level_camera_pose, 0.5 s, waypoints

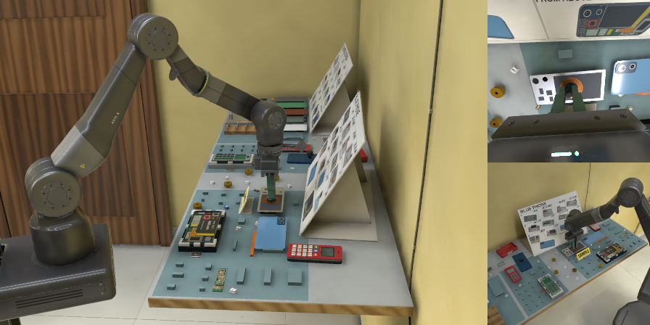R 49 677 1352, 0 100 -1, -11 -1 -99, 12. Base. Camera 712, -2 39 92, 100 4 0
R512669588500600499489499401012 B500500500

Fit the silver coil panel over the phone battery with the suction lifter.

R500659578500600500489500401000
